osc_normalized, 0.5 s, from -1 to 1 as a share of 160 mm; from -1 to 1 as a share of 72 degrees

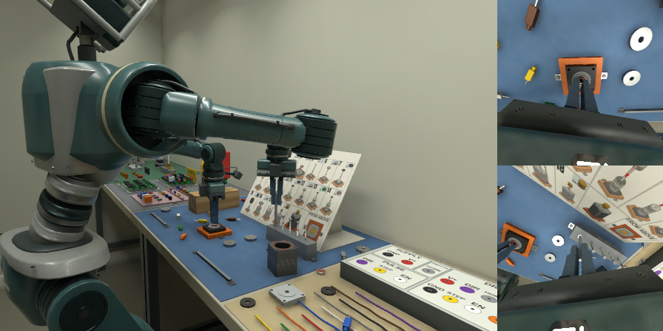R 468 -202 124, -2 -1 -100, 50 -86 0, 7. L 381 -25 48, 0 -1 -100, -50 -87 0, 5. Base. Camera -302 -791 386, 73 66 -16, 67 -74 1

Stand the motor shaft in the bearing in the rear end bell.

[-0.327, 0.366, 0.198, 0.000, -0.002, -0.004, 1.00, 0.063, 0.648, 0.262, 0.000, 0.000, 0.000, 0.86, 0.000, 0.000, 0.000]
